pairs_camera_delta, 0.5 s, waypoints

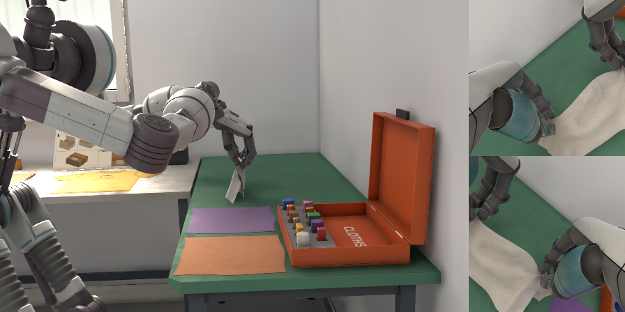R 11 23 1691, 4 98 18, 98 -7 18, 0, tips 22 59 151, 30 78 154, 6 72 154. L 16 -10 1855, 4 98 18, -99 1 16, 0, tips 23 -53 153, 30 -74 154, 5 -64 155. Camera 461, -4 -98 -18

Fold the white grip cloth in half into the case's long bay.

R: position x=-1 y=-24 z=-4 rotation rx=+0.0 ry=+0.1 rz=-0.4 thumb thumb_x=+0 thumb_y=+4 thumb_z=-2 index index_x=+0 index_y=-2 index_z=+0 middle middle_x=+0 middle_y=-2 middle_z=-1 | L: position x=-1 y=-24 z=-4 rotation rx=+0.0 ry=-0.1 rz=+0.2 thumb thumb_x=-1 thumb_y=-11 thumb_z=-4 index index_x=+0 index_y=+4 index_z=-1 middle middle_x=+1 middle_y=+6 middle_z=-3
